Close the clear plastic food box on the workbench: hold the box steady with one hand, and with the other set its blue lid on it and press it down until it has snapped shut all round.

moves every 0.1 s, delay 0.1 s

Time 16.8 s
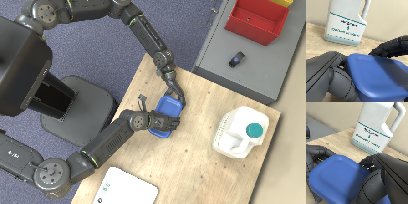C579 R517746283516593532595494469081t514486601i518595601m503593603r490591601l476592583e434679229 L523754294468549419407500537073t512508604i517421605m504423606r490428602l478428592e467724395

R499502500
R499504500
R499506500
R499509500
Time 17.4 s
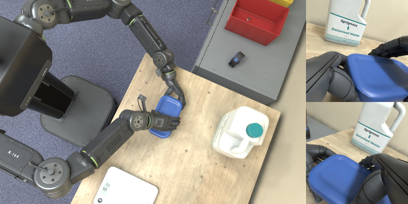C579 R517747283516593532595494469081t514486601i518595601m504593603r490591601l477592583e434680229 L523754294468549419407500537073t512507604i517421605m503423606r490428602l478428592e467724394

R499511500
Rt499516503i499490503m500498500r499499501l500495503
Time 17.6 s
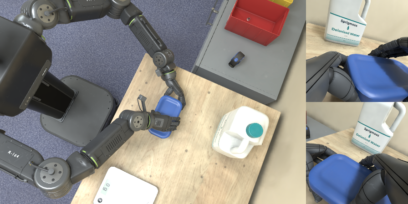C579 R517747283517593532595494469081t514485601i518595601m504593603r490591601l477593582e434681229 L523754294468549419407500537073t512507604i517421605m503422606r490428602l478428592e467724394

R500500500500500500500 L500500499
hold
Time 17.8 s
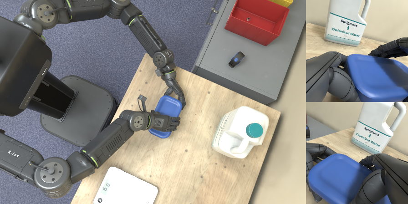C579 R517747283516593532595494469081t515486601i518595601m504593603r490591601l476592583e434681230 L523754294468549419407500537073t512507604i517421605m503422606r490428602l478428592e467724394

R500500500500500500500t498514503r500496501l500499501
hold
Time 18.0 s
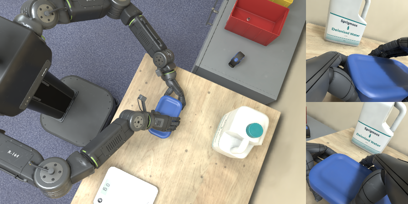C579 R517747283516593532595494469081t515488601i518595601m504593603r490592601l476591583e434680229 L523754294468549419407500537073t512507604i517421605m503422606r490428602l478428592e467724394

hold
Ri500489504r500498501l500496503
Rt498511503i500491503r500499500l500497502 Lt501487503i499512501m500505500l500503500
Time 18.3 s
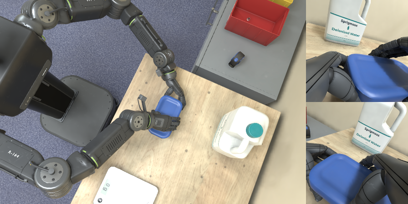C579 R517747283516593532595494470081t515487601i517595601m503593603r490592601l476592583e434680229 L523754294468549419407500537073t513507604i518421605m504422606r490428602l478428592e467724394

R498501499t499504501i500497501m500499500r500499500l500499501 Lt500495501i500504500m500502500l499499500
R498502499500500501500t500500499i500501500m500501500r500500499l500501499 Lt500499500i500499500m500499500l500498500
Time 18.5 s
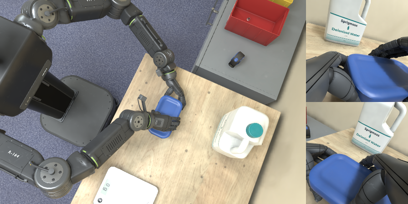C579 R517747283516593532595494470081t515486601i517595601m503593603r489592601l476592583e434680229 L523754294468549419407500537074t513508604i517421605m503422606r490428602l478430593e467724394

Rt500499499i500501499m500502499r500501499l500502499 Lt500501500i500499500r500498500
R498501499t499500500i500499500m500500499r500500501 L499499500t500499500i500501500m500501500r500499500
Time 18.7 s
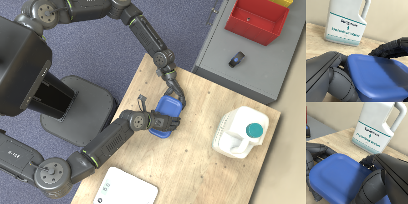C579 R517747283516594532595494470081t516486601i518597600m503594602r490592600l476593582e434680229 L523754294467549419407500537076t513509604i518419605m503422606r490428602l478428593e467724394

R498495499t499500500i500499500m500500499r500501500 L501499505t500499500i500501500m500499500r500499500
R497486498t501497499i500503498m500503498r500503498l500502499 L503498511t500501499i500497500m500497500r500497500l499497499
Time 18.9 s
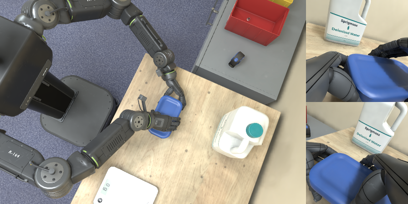C579 R517747283515594532595495470081t515485601i518597599m503594602r490593600l476594582e434680229 L523754294467549419407500537076t512510603i518419605m503422605r490427602l478427592e467724394

R492470495501501498500t503489494i500509493m500510494r500512491l500507493 L508494523t498508496i500488498m500486499r500487500l499490496
R484456491502501496500t497488492i500508494r500511493l500506494 L511490534t500513493i500484494m500483495r500477496l498479489
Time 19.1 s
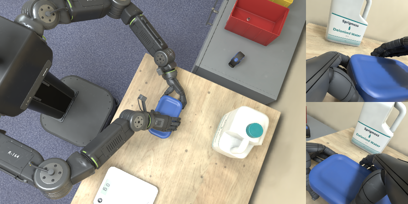C579 R517745283515594532595495470081t516483600i518599598m503596600r489595599l476595581e434679229 L524754296467549419407500537079t513510603i518417605m503419606r490425602l478425592e466724395

R474451484504503490500t496493495i500504497r500508495 L511481540t500510495i500488495m500486495l499483491
R465453478506505483500l499503497 L509472540t501504498r500488496l500491494
